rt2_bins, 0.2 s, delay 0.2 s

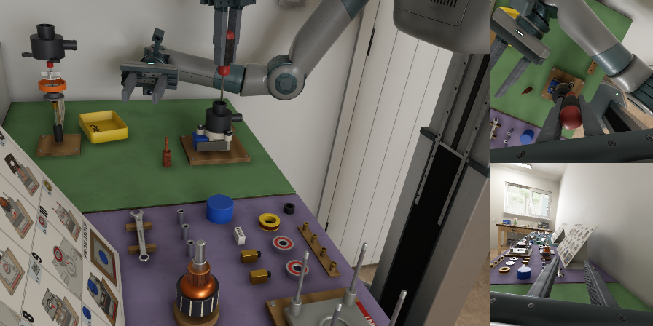R 655 -155 154, 26 97 0, 97 -26 0, 50. L 460 -220 217, 0 0 -100, -84 -55 0, 29. Base. Camera 734 712 484, -31 -82 -48, -95 30 10

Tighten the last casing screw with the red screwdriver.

0 128 128 128 128 128 128 155 128 127 127 128 128 213 255 128 128 128
